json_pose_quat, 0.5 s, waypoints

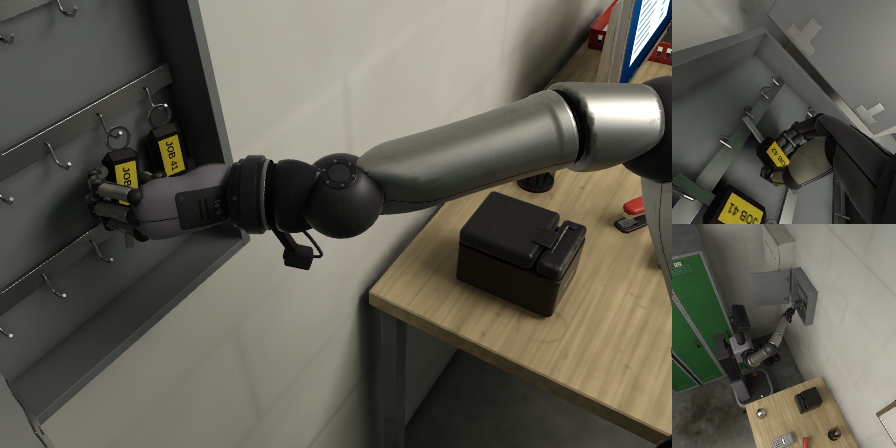R 601 64 545, 99 -9 -9, 10 98 16, 29, tips 13 15 105, 18 58 105, 4 56 105, -10 55 102. Camera 181 286 868, 47 -58 -66, -81 -58 -6
{"arm": {"position": [0.601, 0.064, 0.545], "rotation": [0.675, 0.091, 0.732, 0.022], "gripper": 0.029, "thumb": [0.013, 0.015, 0.105], "index": [0.018, 0.058, 0.105], "middle": [0.004, 0.056, 0.105], "ring": [-0.010, 0.055, 0.102]}}

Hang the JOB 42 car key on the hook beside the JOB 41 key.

{"arm": {"position": [0.605, 0.065, 0.540], "rotation": [0.673, 0.090, 0.734, 0.021], "gripper": 0.015, "thumb": [0.012, 0.031, 0.102], "index": [0.017, 0.050, 0.103], "middle": [0.004, 0.052, 0.104], "ring": [-0.010, 0.052, 0.102]}}
